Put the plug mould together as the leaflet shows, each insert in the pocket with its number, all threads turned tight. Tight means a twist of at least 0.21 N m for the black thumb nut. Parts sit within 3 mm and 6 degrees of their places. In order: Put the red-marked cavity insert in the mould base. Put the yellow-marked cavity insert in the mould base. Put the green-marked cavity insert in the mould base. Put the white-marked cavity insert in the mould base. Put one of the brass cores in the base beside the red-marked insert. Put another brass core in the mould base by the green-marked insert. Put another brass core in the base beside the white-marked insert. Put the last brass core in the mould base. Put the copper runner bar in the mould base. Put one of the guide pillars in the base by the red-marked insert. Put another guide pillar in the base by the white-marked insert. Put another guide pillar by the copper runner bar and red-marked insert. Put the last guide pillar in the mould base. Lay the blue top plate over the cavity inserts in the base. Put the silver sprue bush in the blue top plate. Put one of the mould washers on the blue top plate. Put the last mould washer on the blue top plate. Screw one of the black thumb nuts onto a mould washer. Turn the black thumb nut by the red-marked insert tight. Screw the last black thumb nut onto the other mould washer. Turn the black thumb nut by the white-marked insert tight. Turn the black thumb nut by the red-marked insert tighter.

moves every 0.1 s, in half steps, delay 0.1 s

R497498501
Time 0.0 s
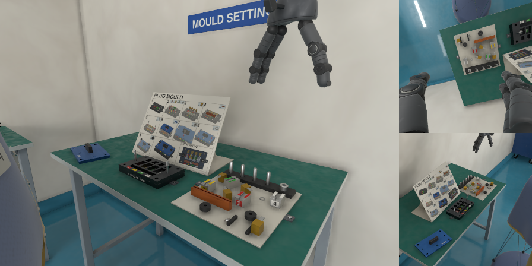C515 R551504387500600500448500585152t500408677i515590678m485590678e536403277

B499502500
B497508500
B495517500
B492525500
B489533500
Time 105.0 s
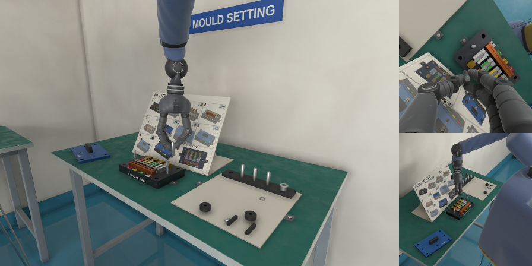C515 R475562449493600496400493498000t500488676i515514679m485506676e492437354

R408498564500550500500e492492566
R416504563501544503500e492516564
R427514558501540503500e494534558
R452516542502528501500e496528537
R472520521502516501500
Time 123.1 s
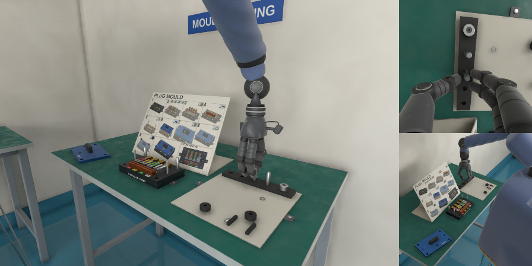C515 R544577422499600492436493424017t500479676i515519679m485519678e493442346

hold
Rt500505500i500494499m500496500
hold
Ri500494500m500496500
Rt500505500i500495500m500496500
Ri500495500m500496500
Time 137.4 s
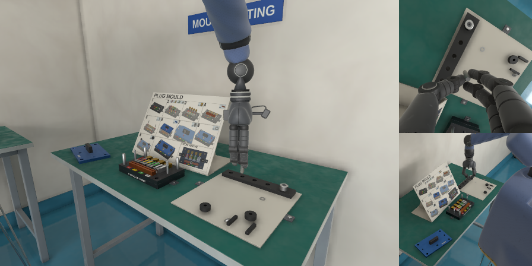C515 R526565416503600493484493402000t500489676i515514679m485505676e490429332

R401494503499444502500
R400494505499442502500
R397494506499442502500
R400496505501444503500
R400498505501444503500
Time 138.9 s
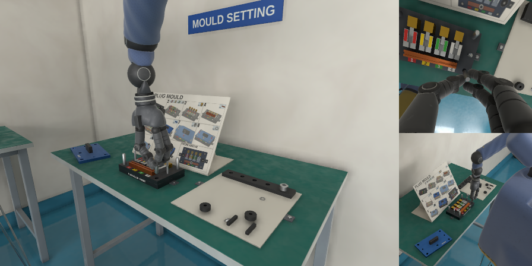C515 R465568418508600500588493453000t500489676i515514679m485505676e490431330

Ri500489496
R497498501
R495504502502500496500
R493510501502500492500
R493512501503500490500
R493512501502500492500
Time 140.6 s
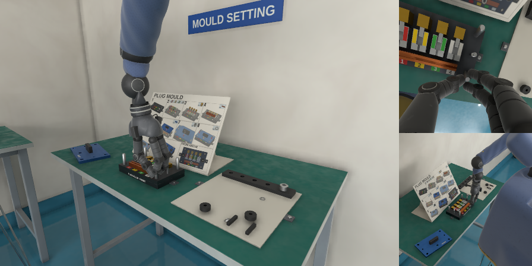C515 R464574418513599502587489452000t500489676i515514679m485505676e492435333

Rt500501500i500499500
Rt500499500i500502500m500502500
Rt500497500i500503500m500503500
Rt500496499i500503499m500505500
Rt500493500i500506499m500509501
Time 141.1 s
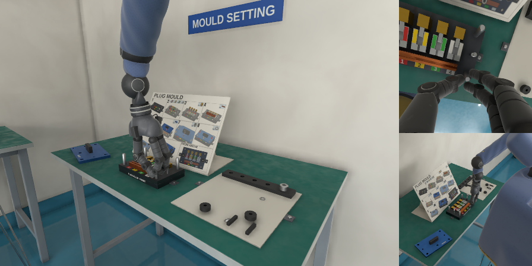C515 R464574418513599502587489452003t500486677i515517679m485507676e492435333

Rt500494500i500503499m500509501
Rm500508501
Ri500499500m500505501
hold
hold
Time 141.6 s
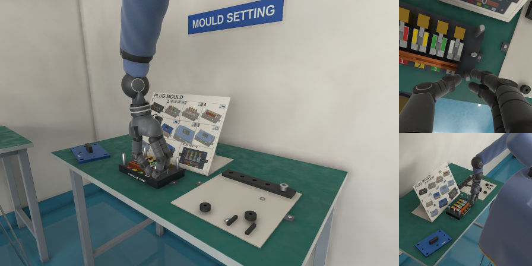C515 R464574418513599502587489452016t500480677i515520678m485518677e491435333

hold
R497482501t500495500i500504500m500505501
R495464504500502500500
R482442517500510500500
R465432531499522502500m500502500e494452533
R446436548499534502500
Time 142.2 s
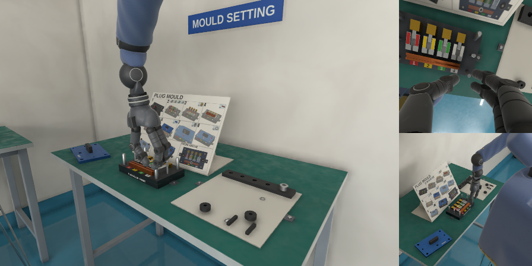C515 R462566420513599501585489448025t500475677i515523678m485523678e491430334

R432448563499544502500
R423464570500548504500
R421478571500550504500e492492603
R418486572500552504500e488494605
R420490572503552504500
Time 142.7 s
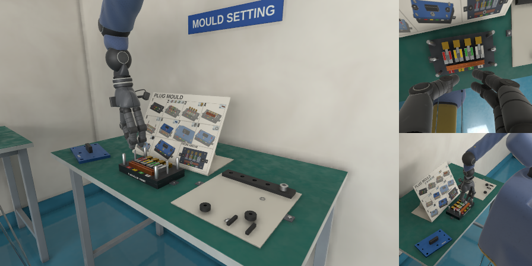C515 R441555439509599496552492415026t500475677i515523678m485523678e488422365

R421496571503552504500
R421500571503552504500
R418504572503552504500e472498598
R421506571504550502500e462478600
R419506570504552502500e464496592
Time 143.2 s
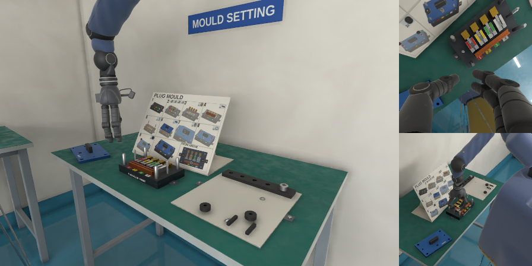C515 R420556458505600495506494400026t500475677i515523678m485523678e480421393

R419510570504552502500e472526581
R422512569504550502500e475540575
R422514569504550502500e474538573
R421516566504552502500e466538575
R420516568504552500500
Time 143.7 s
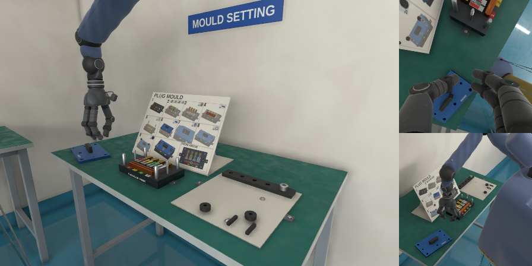C515 R401560475501600495464496407026t500475677i515523678m485523678e473427411

R419520570504552500500
R422522569504550500500
R430522562504544500500
R437520552504538500500
R452518538503530499500e468524542
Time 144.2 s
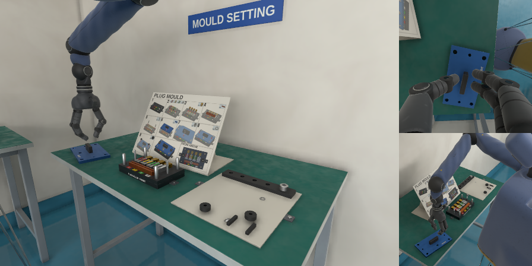C515 R382566493500600498427499432026t500475677i515523678m485523678e461439432

R471514525503518499500e479518527
R487506511503508499500e493514510
R495500502e500504500
Re506500494
hold
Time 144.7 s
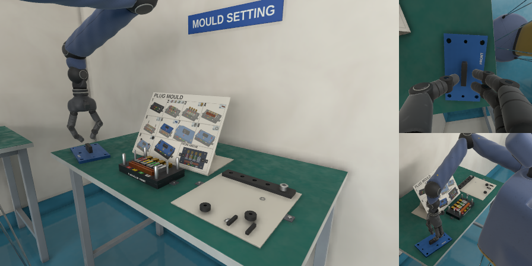C515 R376568497500600499419500441026t500475677i515523678m485523678e456443439

hold
hold
R498500499
hold
hold
hold
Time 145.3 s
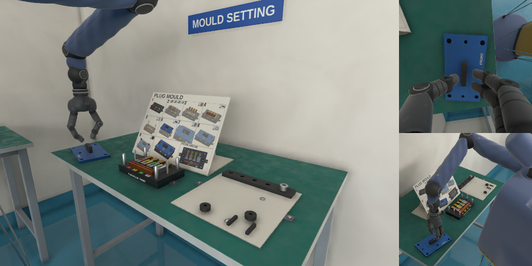C515 R377568497500600500419500441026t500475677i515523678m485523678e456443438

R498512504
R497526505
R497532505
R500532504
R499530502
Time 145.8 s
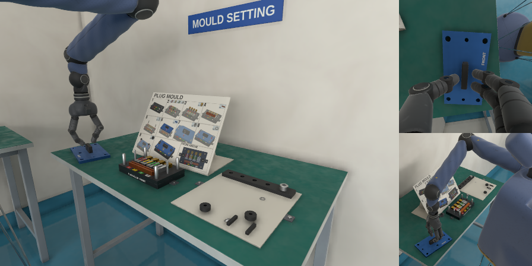C515 R377574498500600499419500441026t500475677i515523678m485523678e456446440

R497524501
R498518499
R498514499
R498510499
R497506501
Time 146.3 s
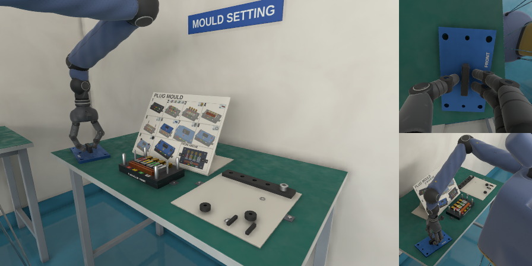C515 R377580498500600499419500441026t500475677i515523678m485523678e455451440

R497502501
hold
Rt500504500i500495500m500495500
R498498499t500505500i500494500
Rt500505500i500494500m500495500
Rt500505500i500494500m500494500
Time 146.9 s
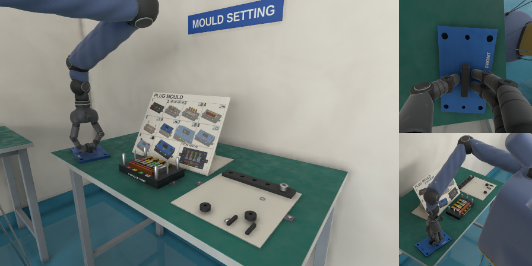C515 R377581498500600500419500441018t500479677i515519678m485519678e455452440

Rt500505500i500494500m500495500
Rt500501500i500494500m500494500
Rt500506498i500495498m500495498
Rt500517492i500487494m500487494
Rt500528486i500480490m500480490
Rt500529485i500478489m500478490
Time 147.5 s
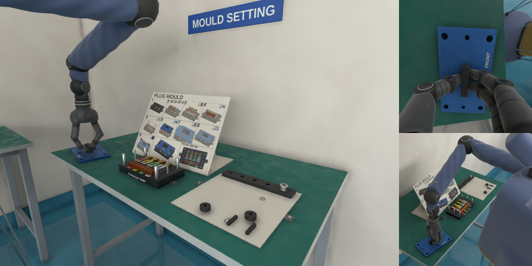C515 R377581498500600500419500441011t500481677i515515679m485515678e455452440

Rt500529485i500477489m500478490
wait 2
R500482500
R504464497
R518444487500498500500
R539426471500496500500e537442452
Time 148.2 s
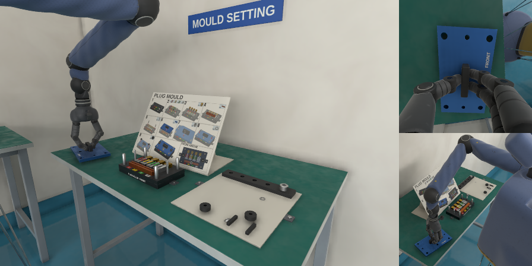C515 R377578498500600500419500441009t500482676i515514678m485515678e456450440

R564426453500494500500e552442430
R582438442500492500500e562450411
R594454435500492500500e567460398
R598464433500492500500e563466393
R599472431500492500500e557472390
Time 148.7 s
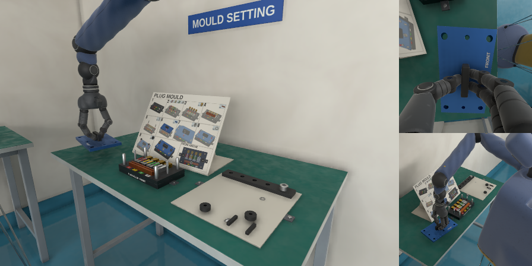C515 R398562484500600500423500436009t500482676i515514678m485515678e473435414

R596478432498492499500e553478390
R595480433498492499500e546480391
R598484433498492499500e539480389
R598488433500492500500e535484385
R598490433500492500500e531488385
